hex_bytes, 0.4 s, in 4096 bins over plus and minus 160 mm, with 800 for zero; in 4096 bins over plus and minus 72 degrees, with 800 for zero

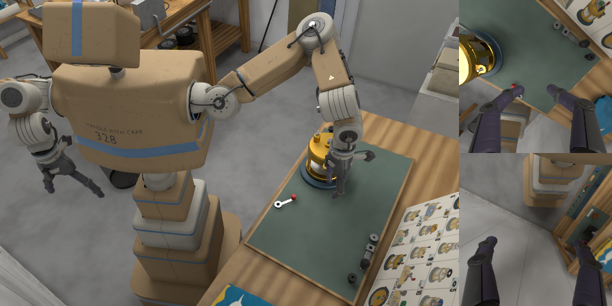R -482 714 543, 0 100 0, 99 0 -16, 126, tips 0 -74 146, 0 74 147. L 227 792 574, -1 100 1, 6 1 -100, 37, tips 0 27 146, 0 -27 146. Base. Camera 999, -6 74 67, 100 8 0

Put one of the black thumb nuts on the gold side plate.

7FF7FC80080080080000080080080080080080084EC71A987FC803422B47800800800800800800800800800
